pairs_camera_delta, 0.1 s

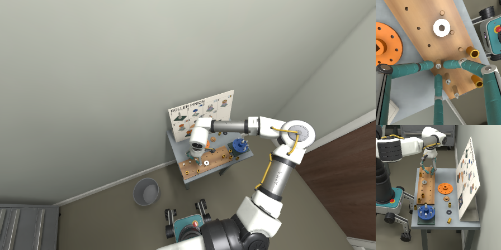R 50 210 880, 0 52 86, -63 67 -40, 21, tips 0 -17 199, 15 9 199, -15 9 200. Base. Camera 1725, 0 -52 -86

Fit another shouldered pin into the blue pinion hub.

position x=+1 y=+8 z=+14 rotation rx=+0.0 ry=+0.0 rz=-0.1 grip=+1 thumb thumb_x=+0 thumb_y=+1 thumb_z=+0 index index_x=+0 index_y=+0 index_z=+0 middle middle_x=+1 middle_y=-1 middle_z=+0 | base forward=+0 left=+0 turn_left=+0.0
